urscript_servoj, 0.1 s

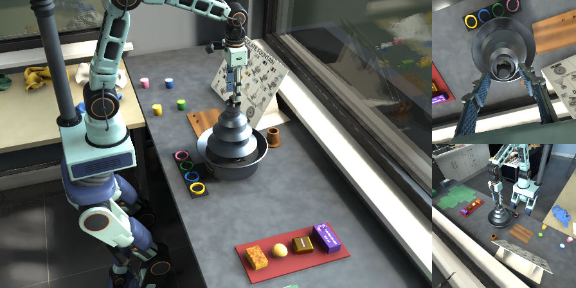R joints 3 14 -1 101 0 66 0, 479 -34 1096, 0 0 -100, 8 100 0, 62. Torso joints 372. Base. Camera -76 -1336 1971, 28 74 -62, 94 -35 0
servoj([0.0553, 0.2381, -0.0228, 1.7569, 0.0056, 1.1495, -0.0028])
rq_move(141)
set_torso([0.372])
set_base([0.000, 0.000, 0.0000])

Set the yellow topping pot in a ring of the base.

servoj([0.0285, 0.1928, -0.0084, 1.7457, -0.0014, 1.1972, 0.0272])
set_base([0.000, 0.000, 0.0005])
